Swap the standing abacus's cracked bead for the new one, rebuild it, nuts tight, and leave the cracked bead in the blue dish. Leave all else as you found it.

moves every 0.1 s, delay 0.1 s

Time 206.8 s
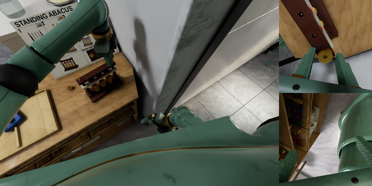C562 R515661281443582494574548453110e599598237 L469603347500600500497500600038e423559291

L499499499500446500500
L499500500500446500500e498494501
L500500500500446500500
L501499500500446499500
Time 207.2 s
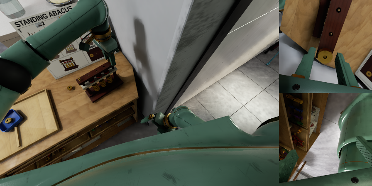C562 R515661281443582494574548453110e599598237 L468603347500600500427500569038e422555292

L500499499500447499500
L500499500500446500500
L500499500499446500500
L500499500499446500500
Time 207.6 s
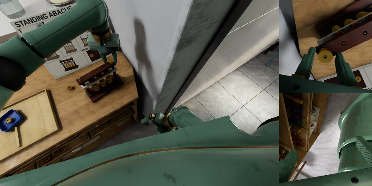C562 R515662281443582494574548453110e599599238 L468603347500600501400500497038e420552292

L499500500500446500500e498494501
L500500499500446500500
L500499499500446499500
L500499500500446500500
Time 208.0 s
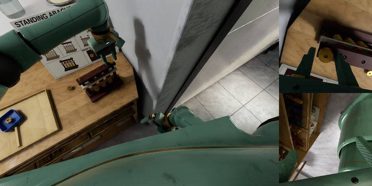C562 R515662281443582494574548453110e599599238 L469603347500600500431500427038e420548293

L500499500500447500500
L501499500500460500500
L500499500500480500500
L500500499500495500500
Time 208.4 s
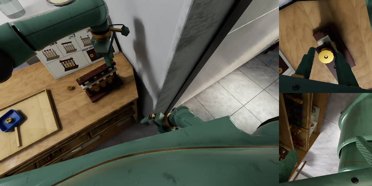C562 R515662281443582494574548453110e599599238 L468603347500600500496500400038e419544294

hold
L500500500500500500462
hold
hold
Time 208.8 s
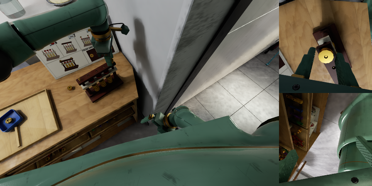C562 R515662281443582494574548453110e599599238 L468603347500600500501500400026e419544294

hold
L500499500500501500500
L500499500500513500500
L500499500500532500500
L500500500500545500500
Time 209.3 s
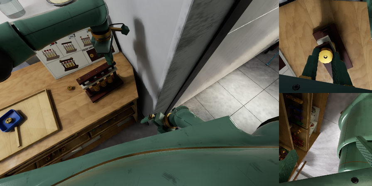C562 R515662281443582494574548453110e599599238 L468603347500600500494500400024e419544294

L500500500500549500500
L500500500500549500500
L500500500500550500500
L500500500500549500500
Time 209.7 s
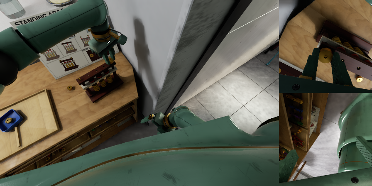C562 R515662281443582494574548453110e599599238 L468603347500600500432500426024e420548293

L500500500500550500500
L500500500500549500500
L500500500500549500500
L500500500500550500500
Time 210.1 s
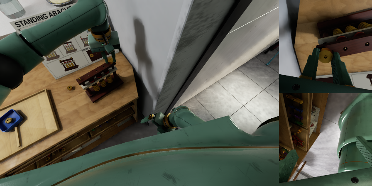C562 R515662281443582494574548453110e599599238 L468603347500600500401500488024e420551293

L500501500501549500500
L500501500501550500500
L499502500501550500500
L499502500500550500500
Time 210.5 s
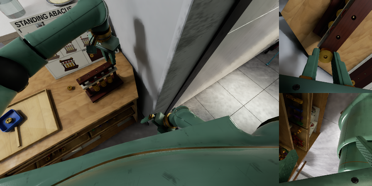C562 R515662281443582494574548453110e599599238 L469603347500600500418500557024e421554292

L499503500500550500500
L499504500501550500500
L499504500501551500500
L499505501500550500500e505512497
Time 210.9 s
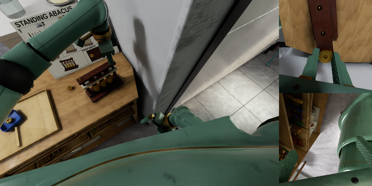C562 R515662281443582494574548453110e599599238 L469603347500600500477500597024e422557292

L499505501500549500500e506512497
L499506501501550501500
L499506501501551501500
L499507501501551500500
